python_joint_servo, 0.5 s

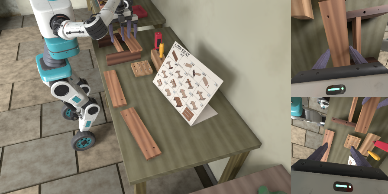R joints 136 62 -114 118 -64 96 -37, 361 -280 268, 0 1 -100, 100 0 0, 97. L joints 108 -8 -123 62 -56 70 -37, 510 -49 110, 0 1 -100, -100 8 0, 80. Torso joints 332. Base. Camera -66 -1475 998, 32 64 -70, 90 -44 0
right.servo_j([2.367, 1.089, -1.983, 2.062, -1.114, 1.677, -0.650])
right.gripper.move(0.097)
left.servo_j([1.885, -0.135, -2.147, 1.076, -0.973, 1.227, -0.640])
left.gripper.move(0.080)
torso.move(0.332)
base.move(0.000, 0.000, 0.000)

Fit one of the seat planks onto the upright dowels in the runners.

left.servo_j([1.888, -0.141, -2.149, 1.074, -0.975, 1.232, -0.636])
left.gripper.move(0.095)
base.move(0.000, 0.000, 0.001)
